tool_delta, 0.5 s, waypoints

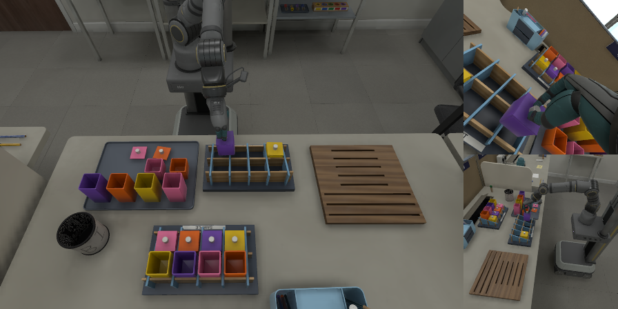R -25 542 423, 9 100 1, -2 1 -100, 3, tips 13 27 104, 13 48 105, 6 38 53. Base. Camera 694, -1 83 55, 100 1 0

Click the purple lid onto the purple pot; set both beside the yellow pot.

R592485515500503500497t501512497i502488495m500499501 B500500500
